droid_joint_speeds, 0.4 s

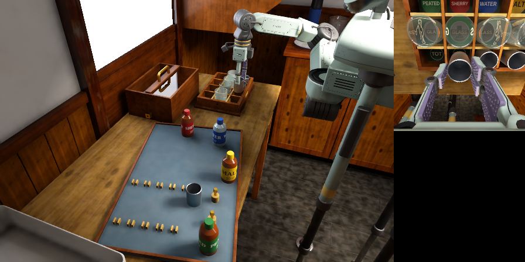R joints 77 108 -65 118 -62 102 36, 588 -83 123, 0 0 -100, 21 -98 0, 42. Torso joints 584. Base. Camera 120 952 665, 45 -67 -59, -83 -55 -1

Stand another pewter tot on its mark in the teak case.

[-0.01, -0.02, -0.04, 0.02, -0.03, -0.03, 0.01, 0.68, 0.000, 0.000, 0.000, 0.000]
